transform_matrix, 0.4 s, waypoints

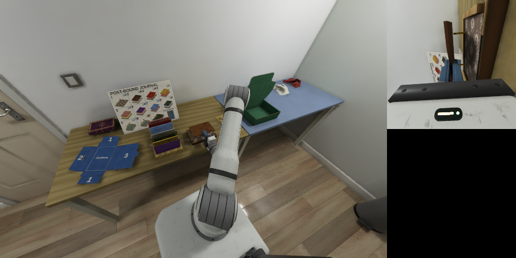R 504 -228 81, 100 -9 -4, -4 0 -100, 5. Base. Camera -5 114 758, 61 -31 -72, -45 -89 0
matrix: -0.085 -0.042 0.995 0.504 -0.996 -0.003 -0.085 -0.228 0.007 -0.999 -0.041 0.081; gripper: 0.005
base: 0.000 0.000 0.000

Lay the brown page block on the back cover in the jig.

matrix: -0.085 -0.124 0.989 0.504 -0.996 0.003 -0.085 -0.228 0.007 -0.992 -0.124 0.068
